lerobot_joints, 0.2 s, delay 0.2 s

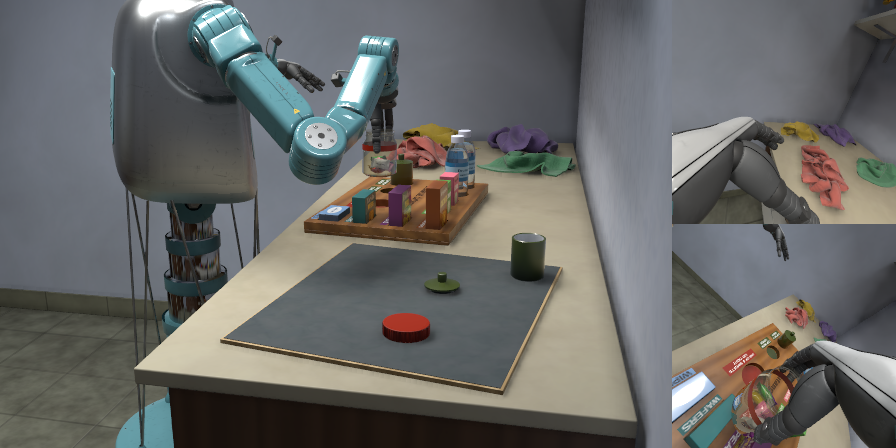R joints 31 44 -17 130 69 -89 -8, 395 -189 188, 0 0 -100, 52 85 0, 72, tips 15 0 125, 23 92 127, 6 80 126. L joints -25 46 38 138 33 -58 97, 429 430 247, 71 -41 -57, -50 -86 0, 96, tips 15 12 123, 21 -106 124, 4 -106 125. Torso joints 324. Base. Camera -186 -1720 484, 28 92 -28, 95 -30 -2
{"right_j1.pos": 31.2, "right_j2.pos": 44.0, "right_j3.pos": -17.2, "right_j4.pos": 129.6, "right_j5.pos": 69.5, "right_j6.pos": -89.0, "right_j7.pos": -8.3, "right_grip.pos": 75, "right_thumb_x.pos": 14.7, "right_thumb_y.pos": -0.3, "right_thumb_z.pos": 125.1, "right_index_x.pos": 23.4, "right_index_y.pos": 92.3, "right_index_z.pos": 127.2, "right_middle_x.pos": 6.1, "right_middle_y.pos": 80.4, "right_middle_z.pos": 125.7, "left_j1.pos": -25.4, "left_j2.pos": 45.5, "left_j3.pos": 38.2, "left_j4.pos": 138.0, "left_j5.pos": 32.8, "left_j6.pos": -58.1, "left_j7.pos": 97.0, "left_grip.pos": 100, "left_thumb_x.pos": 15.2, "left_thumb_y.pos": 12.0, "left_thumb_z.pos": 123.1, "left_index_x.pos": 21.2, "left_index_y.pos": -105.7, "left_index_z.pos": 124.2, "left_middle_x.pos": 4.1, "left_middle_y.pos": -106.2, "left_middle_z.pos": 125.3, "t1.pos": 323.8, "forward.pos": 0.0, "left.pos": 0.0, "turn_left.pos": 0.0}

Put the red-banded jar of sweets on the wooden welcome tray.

{"right_j1.pos": 36.0, "right_j2.pos": 33.0, "right_j3.pos": -29.8, "right_j4.pos": 122.6, "right_j5.pos": 56.9, "right_j6.pos": -86.5, "right_j7.pos": -6.3, "right_grip.pos": 59, "right_thumb_x.pos": 13.7, "right_thumb_y.pos": 11.1, "right_thumb_z.pos": 126.1, "right_index_x.pos": 23.5, "right_index_y.pos": 92.3, "right_index_z.pos": 127.2, "right_middle_x.pos": 6.1, "right_middle_y.pos": 69.0, "right_middle_z.pos": 123.4, "left_j1.pos": -25.4, "left_j2.pos": 45.5, "left_j3.pos": 38.3, "left_j4.pos": 138.0, "left_j5.pos": 32.8, "left_j6.pos": -58.1, "left_j7.pos": 97.0, "left_grip.pos": 100, "left_thumb_x.pos": 15.2, "left_thumb_y.pos": 12.0, "left_thumb_z.pos": 123.1, "left_index_x.pos": 21.2, "left_index_y.pos": -105.7, "left_index_z.pos": 124.2, "left_middle_x.pos": 4.1, "left_middle_y.pos": -106.2, "left_middle_z.pos": 125.3, "t1.pos": 323.8, "forward.pos": 0.1, "left.pos": 0.2, "turn_left.pos": 0.0}
